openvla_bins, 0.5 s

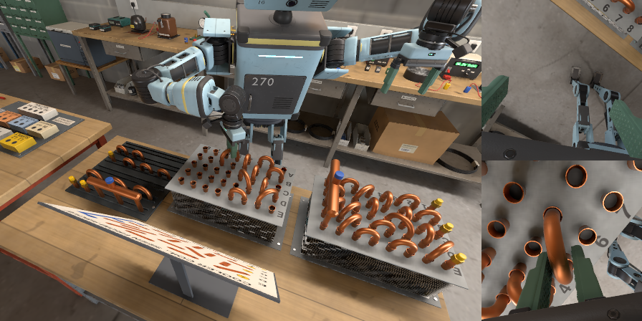R -33 -30 808, -4 74 67, -42 -62 66, 22. L 495 -216 665, -4 74 68, -100 -1 -6, 110. Base. Camera 705, 5 -74 -67

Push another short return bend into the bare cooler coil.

128 112 113 128 127 127 84 128 128 128 128 128 128 255 128 128 128
